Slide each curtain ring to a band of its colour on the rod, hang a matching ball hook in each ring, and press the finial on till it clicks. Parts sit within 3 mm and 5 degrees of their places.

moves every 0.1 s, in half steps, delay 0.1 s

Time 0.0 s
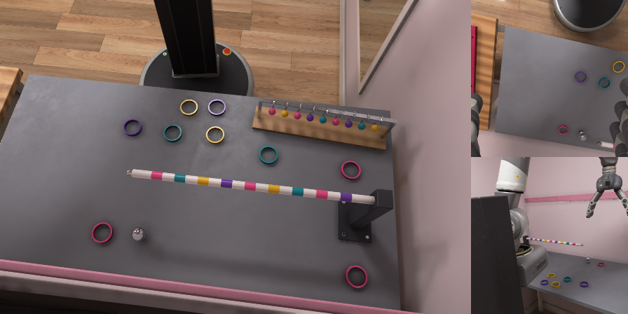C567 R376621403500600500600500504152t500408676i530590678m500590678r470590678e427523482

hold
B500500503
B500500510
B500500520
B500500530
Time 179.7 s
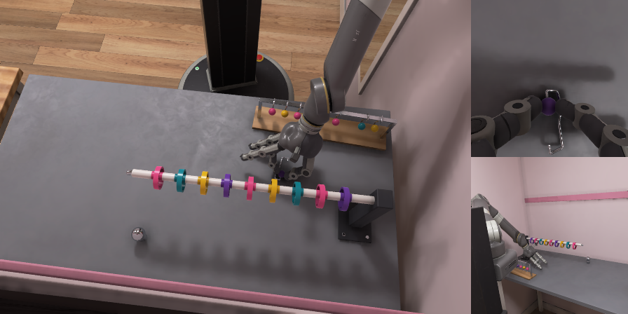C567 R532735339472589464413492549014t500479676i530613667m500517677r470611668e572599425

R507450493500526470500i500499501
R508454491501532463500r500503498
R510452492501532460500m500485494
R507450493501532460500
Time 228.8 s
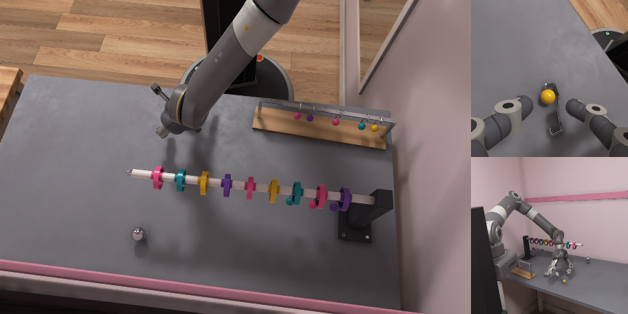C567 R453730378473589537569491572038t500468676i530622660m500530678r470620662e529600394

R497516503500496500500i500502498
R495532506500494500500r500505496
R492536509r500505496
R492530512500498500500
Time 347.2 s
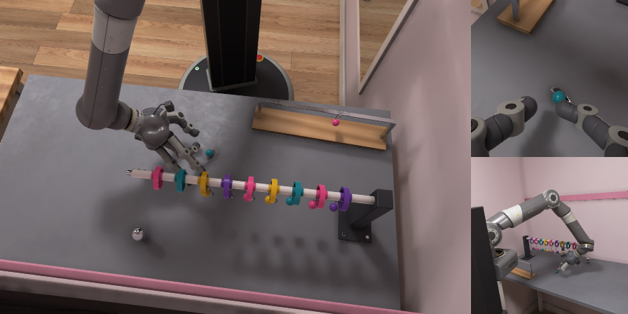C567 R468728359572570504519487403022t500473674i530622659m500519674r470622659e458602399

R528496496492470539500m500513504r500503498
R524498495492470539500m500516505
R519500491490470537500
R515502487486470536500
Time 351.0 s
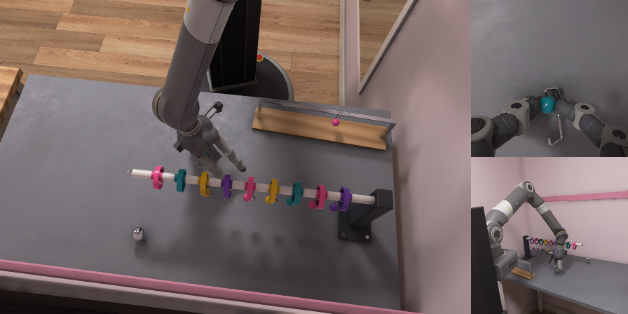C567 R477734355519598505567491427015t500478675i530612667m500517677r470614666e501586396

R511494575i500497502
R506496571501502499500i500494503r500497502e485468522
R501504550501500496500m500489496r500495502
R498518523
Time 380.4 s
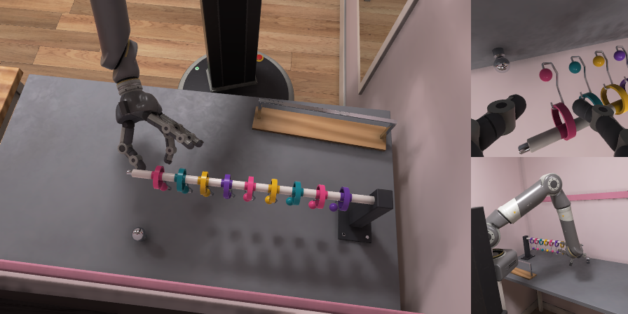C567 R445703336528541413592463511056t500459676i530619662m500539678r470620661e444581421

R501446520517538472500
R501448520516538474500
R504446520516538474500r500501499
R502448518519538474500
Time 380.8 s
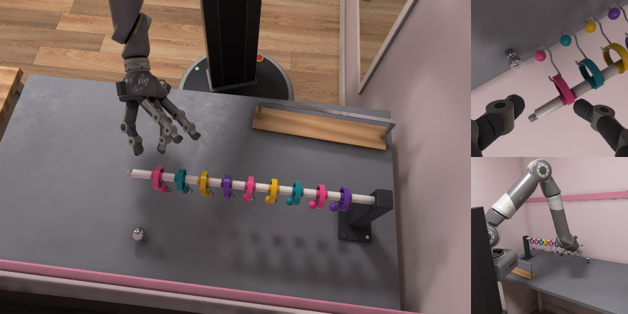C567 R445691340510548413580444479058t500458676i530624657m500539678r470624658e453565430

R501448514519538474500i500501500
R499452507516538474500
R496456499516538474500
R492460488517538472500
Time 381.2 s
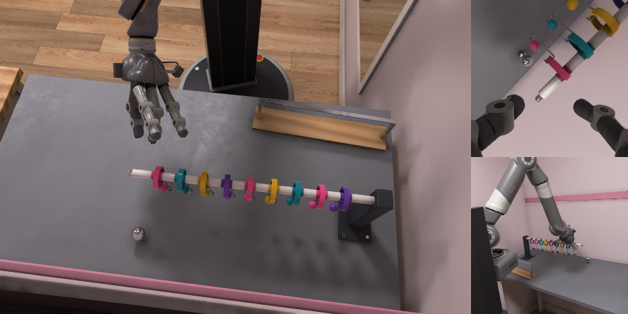C567 R445680344496559419556434450058t500458676i530625656m500539678r470625657e466552440

R489466476516538471500
R487474467516538471500
R485480457516538471500
R483486447516538471500
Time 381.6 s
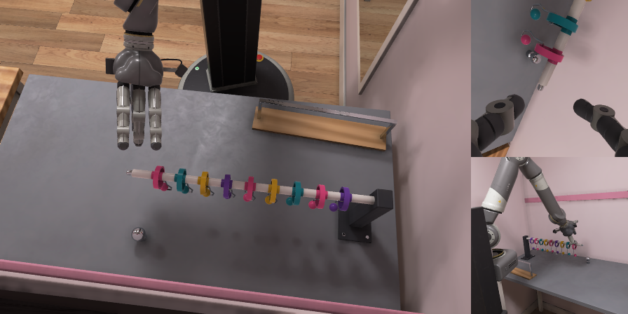C567 R442673339488570429523433430058t500458676i530625657m500539678r470625657e471547446

R482492440514536470500
R480494433511536470500
R477496430513538471500
R481500429514538470500
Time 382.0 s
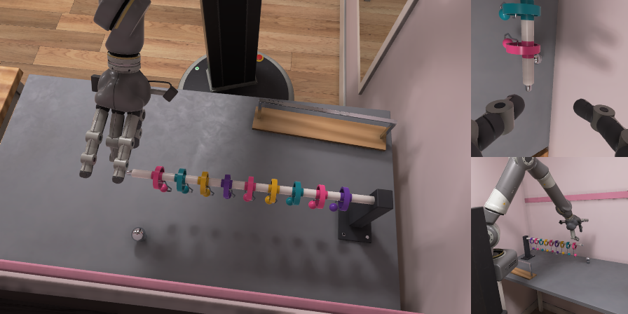C567 R438671326487580441485440421058t500458676i530625657m500539678r470625657e463553441

R483502430514536470500
R480506433513536471500
R480520436513538471500
R484538440514538472500
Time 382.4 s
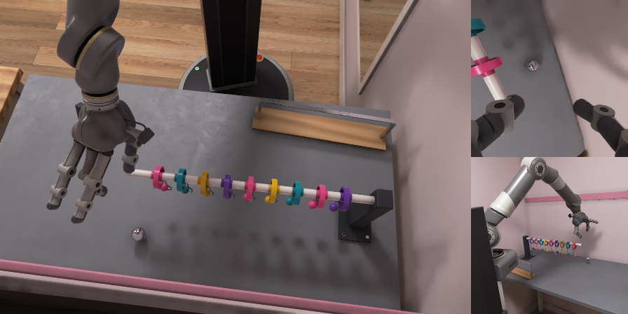C567 R434672311492589454450457425058t500458676i530625657m500539678r470625657e458564428

R488562445516538474500
R488582454514538475500
R491600465515536478500
R496610478515532481500
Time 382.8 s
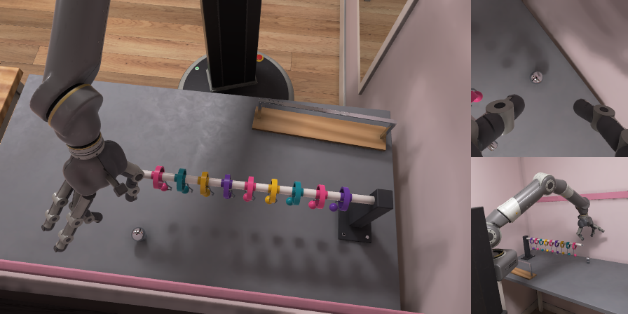C567 R431688298501595469420482443058t500458676i530625657m500539678r470625657e455590407

R499614486513526485500
R501608493512522490500
R503588497510516492500
R501564499505512494500
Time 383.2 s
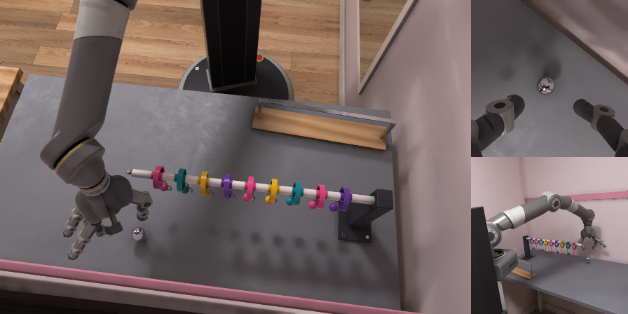C567 R431710296507597478410497457058t500458676i530625657m500539678r470625657e455607398

R499532499
R500508500500502500500
hold
hold
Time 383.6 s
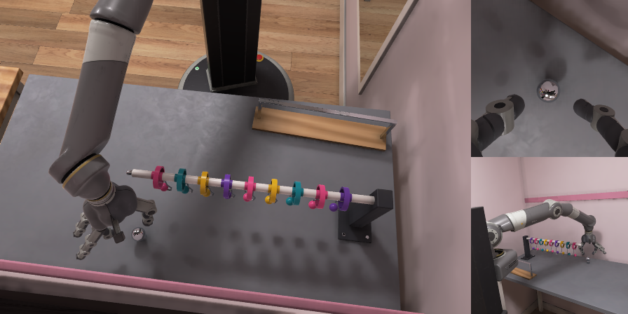C567 R431719296508598481407501462058t500458676i530625657m500539678r470625657e456616396

R500516497
R501532496
R504540496
R504536493
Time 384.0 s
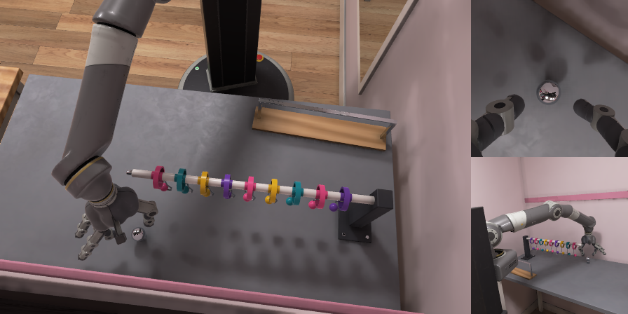C567 R431723295508598481407500462058t500458676i530625657m500539678r470625657e456621395

R503536494
R503532494
R503520497
hold
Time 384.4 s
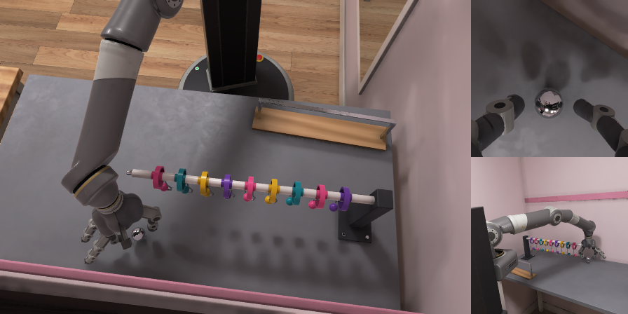C567 R432730294508598481407500462058t500458676i530625657m500539678r470625657e457627394

hold
hold
hold
Rt500506500m500495500
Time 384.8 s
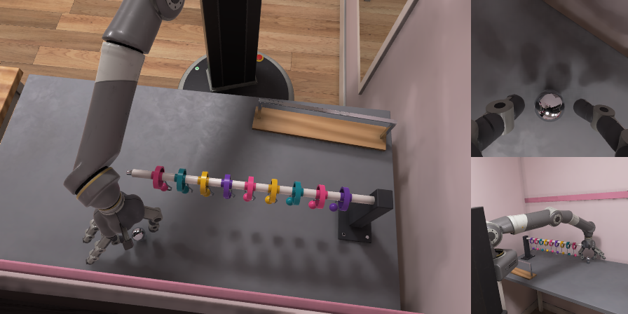C567 R432731294508598481407500462058t500458676i530625657m500539678r470625657e457627394

hold
Rm500495500
Rt500506500m500495500
Rt500506500m500495500
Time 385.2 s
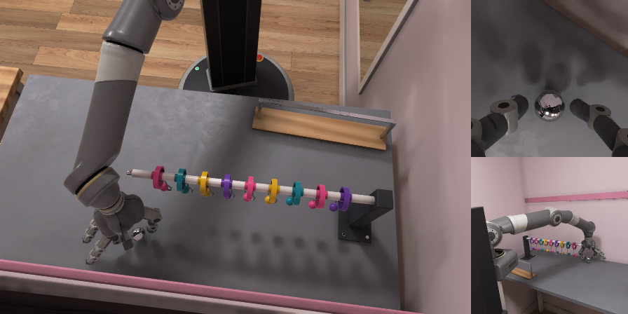C567 R432731294508598481407500462047t500464676i530625657m500534678r470625657e457627394

Rt500506500m500495500
Rt500506500m500495500
Rt500506500m500495500
Rt500506500m500495500
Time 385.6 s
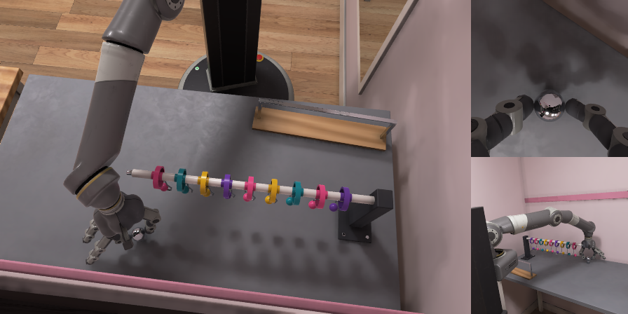C567 R432731294508598481407500462035t500470676i530625657m500528678r470625657e457627394

Rt500503499m500496499
Rt500507497i500497503m500489496r500495504
Rt500511496i500493506m500482494r500493506
R496486502500498500500t500512496i500492506m500481494r500492506
R492460503500496500500t500512496i500492506r500492506
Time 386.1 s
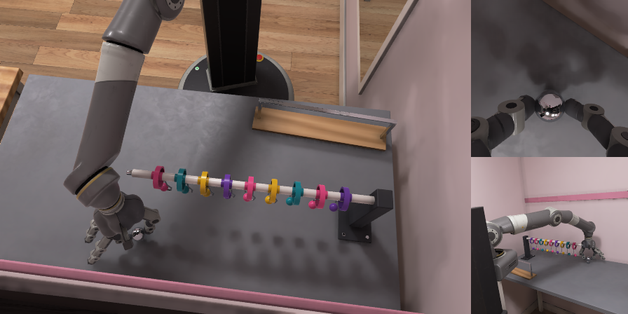C567 R432731294508598481407500462032t500472676i530620661m500527678r470620661e457627394

R473446518503488500500i500492506r500492506
R445450542504474498500i500492505r500492505
R426458560504462498500i500492505r500492505
R421462572504458498500i500492505r500492505
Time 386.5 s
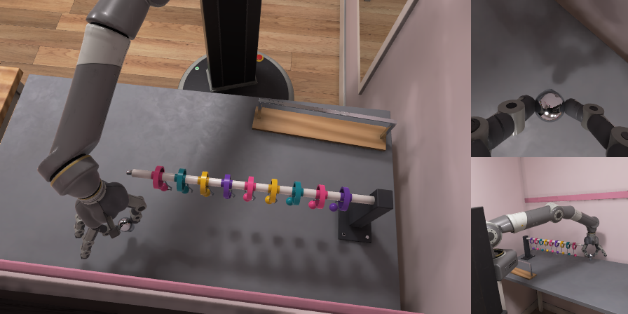C567 R423720300511598484414501449032t500472676i530610668m500527678r470610668e453621397

R432468584504460501500i500492505r500492505e444456544
R445476593504462504500i500492505r500492504
R462486601503464506500i500493504r500491504
R479500603500470506500
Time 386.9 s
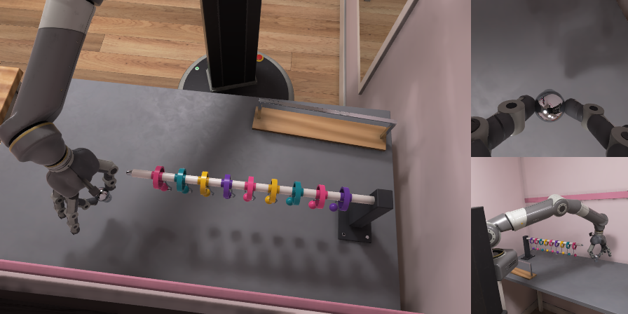C567 R409714319513599490434501425032t500472676i530601674m500527678r470600673e442610407

R488510603500476503500
R487518607500480500500
R485528605498484496500
R486534598498488493500
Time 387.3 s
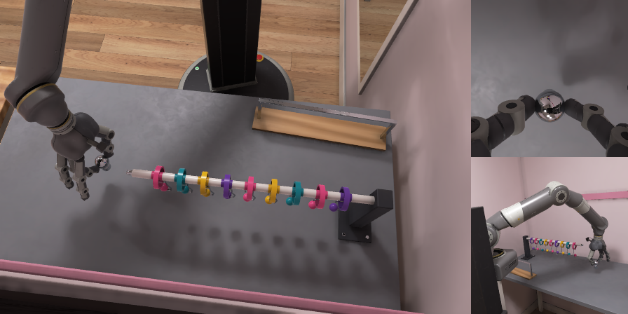C567 R406717343513599491449498414032t500472676i530598675m500527678r470595675e434594421

R488538581500490492500
R492540550e469518531
R497540524501500496500e478526512
R499538507500500497500
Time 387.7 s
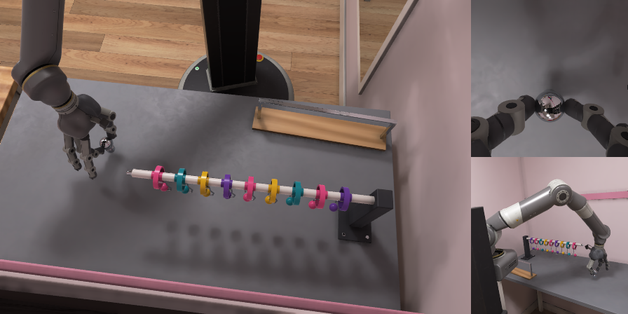C567 R404726358518598490454500411032t500472676i530598676m500527678r470595675e426593431

R500528500
R500514500
R500502500
hold
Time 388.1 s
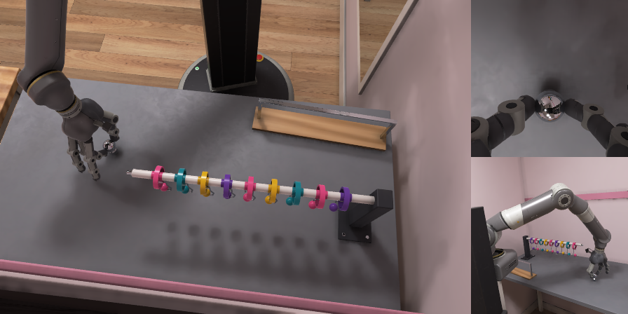C567 R404731358519598490453500411032t500472676i530598676m500527678r470595675e425598431

hold
Rt500507498m500489497
Rt500501500m500498500
Rt500499500m500501500
Rt500497500m500502500
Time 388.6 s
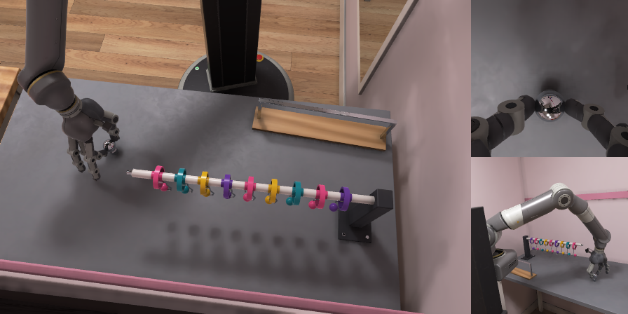C567 R404731358519598490453500411034t500471676i530598676m500528678r470595675e425598431

Rt500496500m500503500
Rt500493500i500505497m500506500r500505498
Rt500489500i500515491m500510500r500514492
Ri500516490r500517491
Ri500516489r500520488
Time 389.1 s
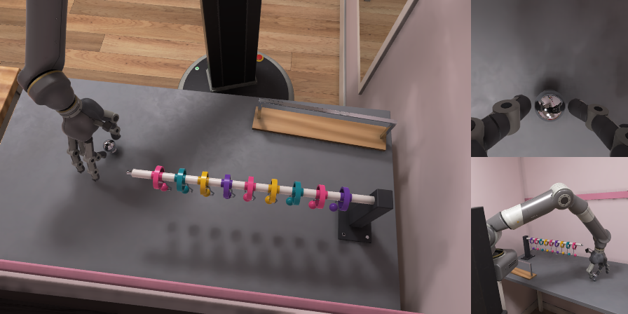C567 R404731358519598490453500411047t500464676i530603673m500534679r470601673e425598431

Ri500513490r500512492
Ri500510492r500510492
Ri500507495
R500500500502500504500r500503497
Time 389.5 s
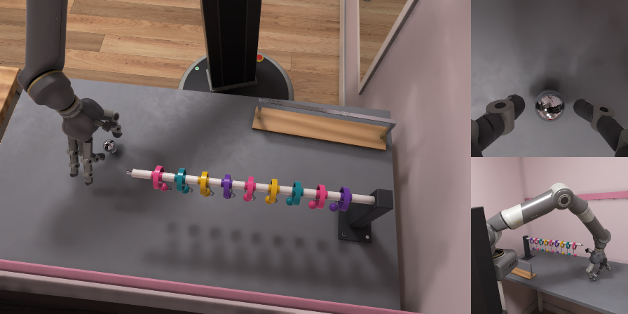C567 R404731358519598490453500411058t500458676i530621660m500539679r470618663e425598431

R501500499506500511500i500501499r500505496
R506500497511500518500
R507500498515500528500i500502498r500503497
R507500498519500536500r500505496
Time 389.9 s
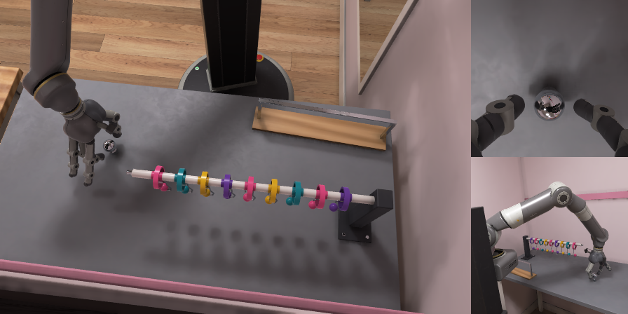C567 R404731358511599494453500412058t500458676i530622659m500540679r470620661e429595427

R507500495520500540500i500504496
R508500497523500543500r500505496
R508500497523500543500r500504496
R508500497523498543500i500504496r500502498
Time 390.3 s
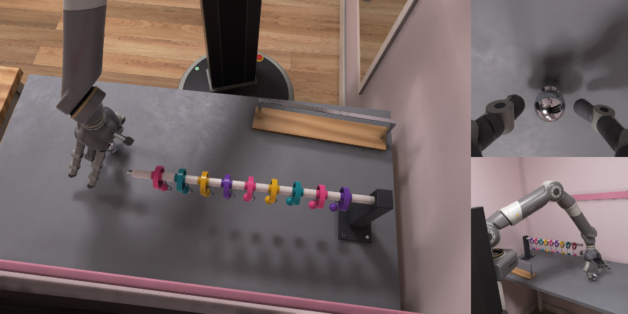C567 R405731358483598509453500412058t500458676i530622659m500540679r470623659e448591410

R506502497520498540500i500503497
R504502496517500535500
R504502498515500528500
R503500500509500519500
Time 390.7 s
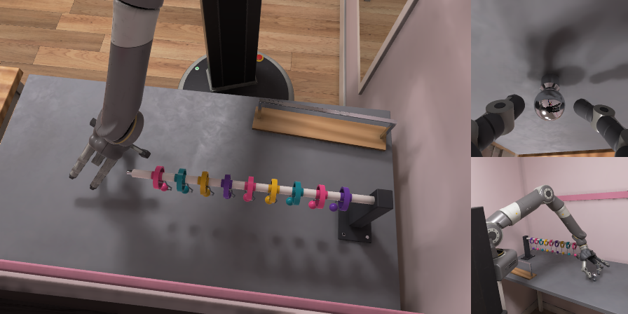C567 R405731357457587523453500412058t500458676i530621660m500540679r470625657e469596397

R501500501505500510500
R500500500i500503497
hold
hold
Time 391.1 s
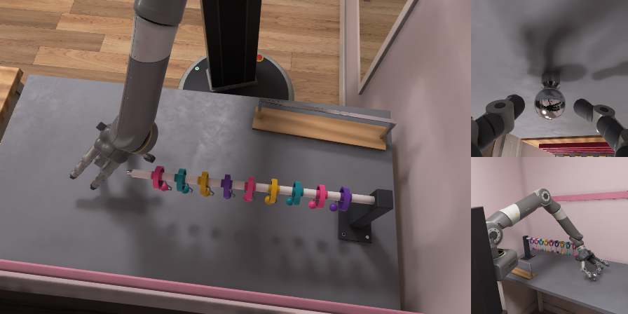C567 R406731357449582527453500412058t500458676i530621661m500540679r470625657e475600393

Rt500505500i500504496m500494500
hold
Rt500506500m500494500
Rt500506500m500494500
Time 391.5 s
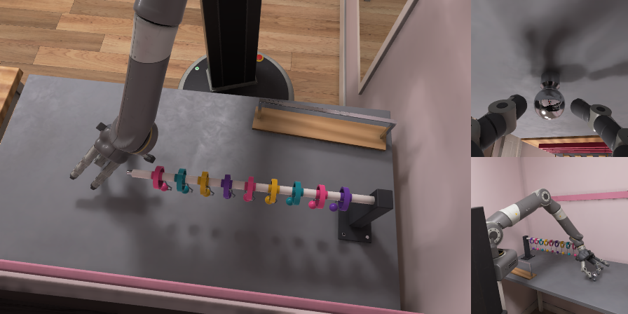C567 R406731357449582527453500412049t500462676i530620661m500534679r470625657e475600393

Rt500506500m500494500
Rt500506500m500494500
Rt500506500m500494500
Rt500506500m500494500
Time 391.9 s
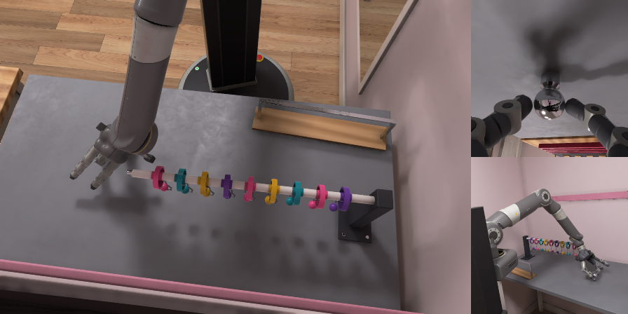C567 R406731357449582527453500412036t500469676i530620662m500528679r470625657e475600393

Rt500501499m500498499
Rt500513495i500504497m500479492r500497502
Rt500528488i500500499m500457478r500493506
Rt500541479i500496503m500442462r500493506
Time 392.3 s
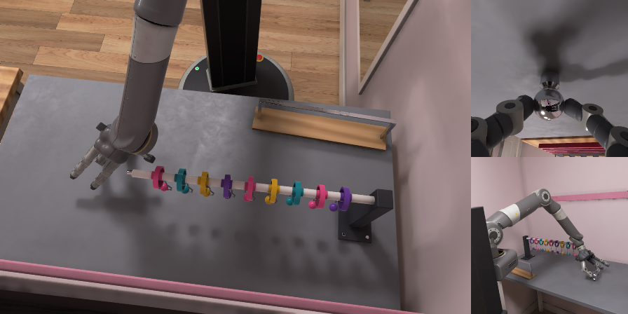C567 R406731357449582527453500412031t500471675i530621661m500525678r470622659e475600393

R500490500t500541479i500492506r500492506
R503466500500498497500i500492506r500492506
R507436495498494490500i500492506r500492506
R515412489495490479500i500492505r500492505e467418551
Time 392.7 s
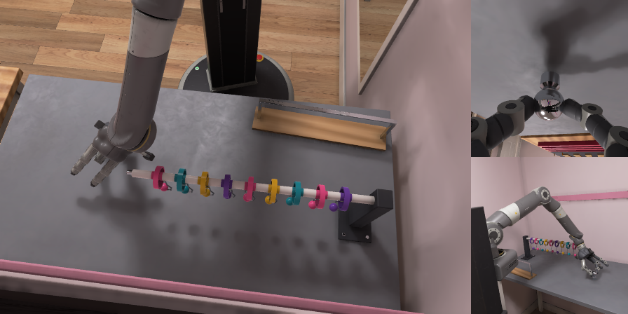C567 R406726357450583526455501411029t500472675i530613666m500524677r470613666e475597394

R520398483496486469500i500492505r500492505
R522392479496484466500i500492505r500492505
R524392476494482465500i500492504r500492505
R524392473493482464500
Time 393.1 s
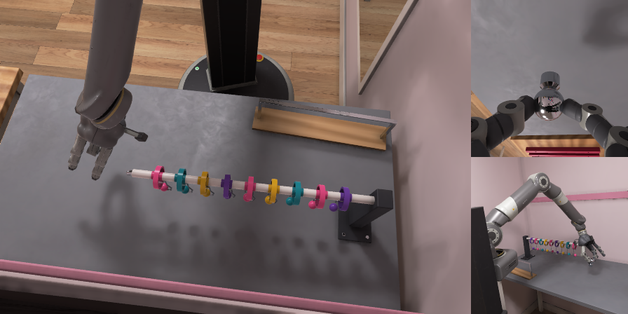C567 R412701352470594516468506405029t500472675i530602673m500524677r470602673e466575411

R520392469490482461500
R517394464488482459500i500495502
R512398457485484460500
R509406446480484460500
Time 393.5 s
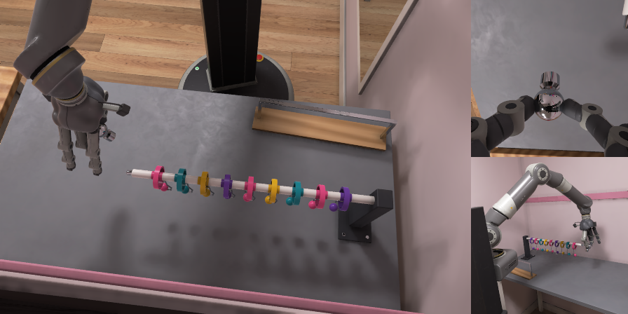C567 R416678344496600505483504401029t500472675i530596676m500524677r470599675e457569422

R501424436474486463500
R491452430469488463500
R487480434466490463500t500537482r500499500
R488508448467492462500
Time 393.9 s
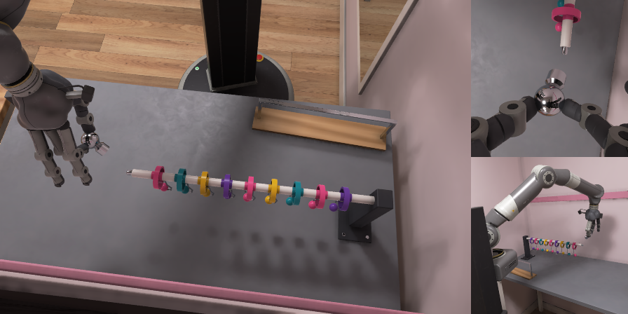C567 R416666331520597487492489401026t500475674i530595676m500524677r470599675e449573424

R491528465470490462500
R495546479470490462500m500444462r500498501e422580518
R498560490471490460500
R500568500473488459500
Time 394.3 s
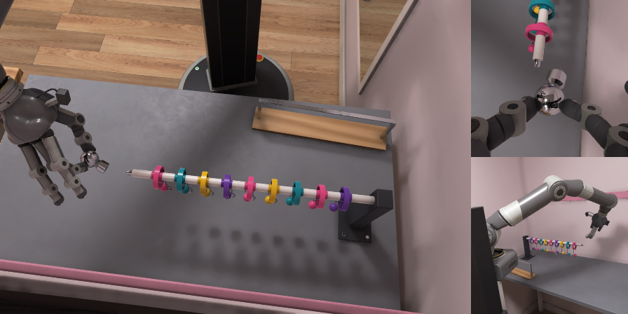C567 R415673324547583470494469405026t500475674i530595676m500524677r470597675e434588426

R503570503474488460500
R503570506477488463500
R505560507480490468500
R506548505486494477500
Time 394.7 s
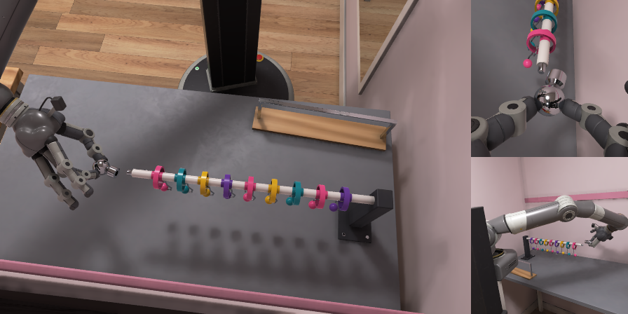C567 R416688325571559463492454411026t500475674i530595676m500524677r470596676e422613427

R504530504491496483500
R503514503
hold
hold
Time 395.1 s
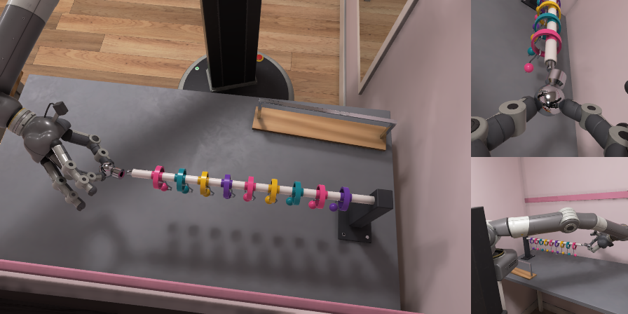C567 R417693325578549461489450414026t500475674i530595676m500524677r470596676e420627426

hold
R499500499496496504500
R499500499489490509500
R501500499482486511500
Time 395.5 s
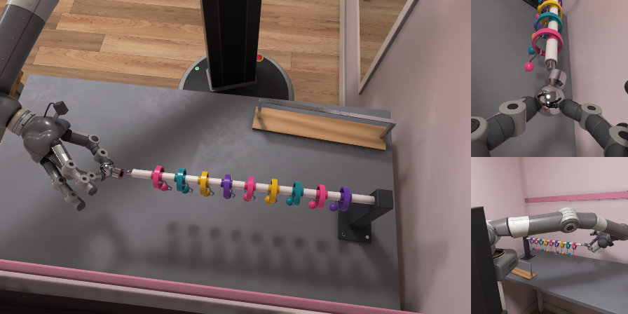C567 R417693325578550462493447415026t500475674i530595676m500524677r470596676e420627426

R501498499478484515500
R499498499477484517500
R499498499478484515500
R501500499484486512500
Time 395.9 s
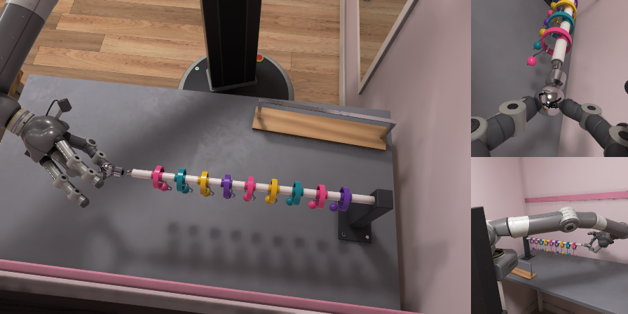C567 R417693325576553463509434425026t500475674i530595676m500524677r470596676e420626426

R501500499488490508500
R500500500493496505500
hold
R500498500500500500500
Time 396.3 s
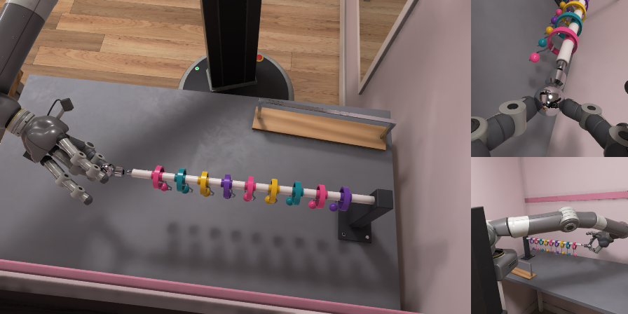C567 R417693324576554463517429431026t500475674i530595676m500524677r470596676e420626426

hold
hold
R506498500
R511498499
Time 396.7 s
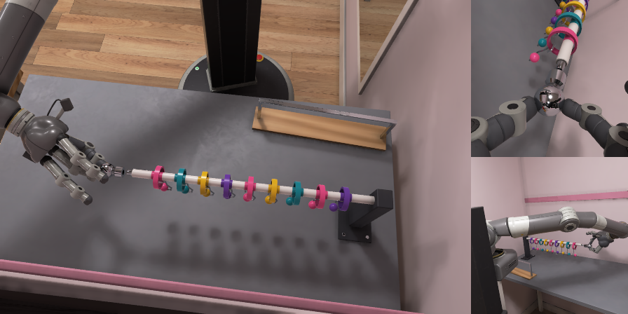C567 R417693324576554463517429431026t500475674i530595676m500524677r470596676e420626426

R511498499
R511500499
R510500498
R511500499
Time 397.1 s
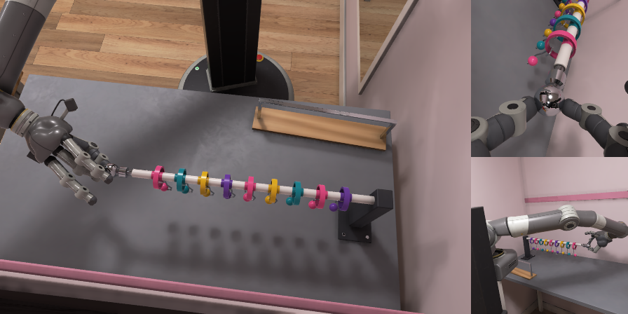C567 R420693324576554463517429431026t500475674i530595676m500524677r470596676e420624427

R511498499
R511498499
R510500498
R508500500
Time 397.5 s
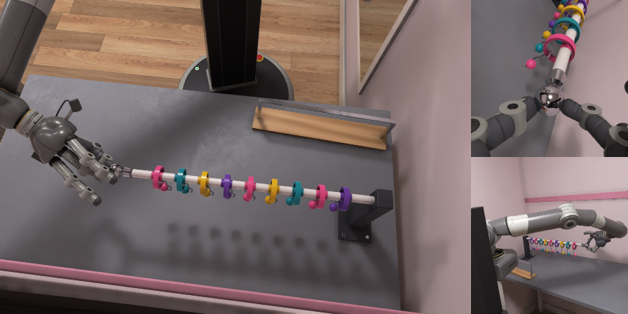C567 R422693324576554463517429431026t500475674i530595676m500524677r470596676e420622427

hold
hold
hold
R510500498
R518500498
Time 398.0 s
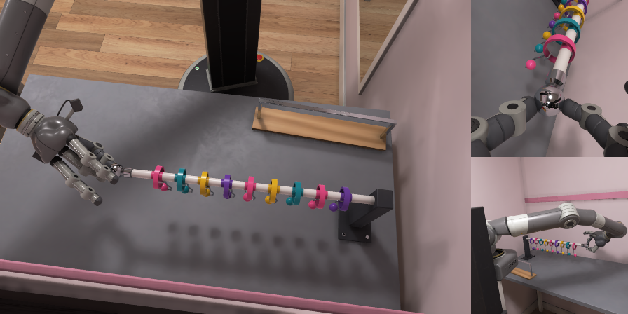C567 R422693324575554463517429431026t500475674i530595676m500524677r470596676e419621428

R524500497
R529502494
R529502494
R528502496
